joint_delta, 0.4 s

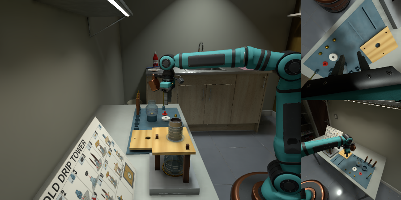R joints 7 5 90 1 86 9, 700 -73 203, -1 1 -100, 27 96 1, 38. Camera 586 912 562, 20 -92 -33, -98 -21 -2

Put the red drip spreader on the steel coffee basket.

R592545483495473341500
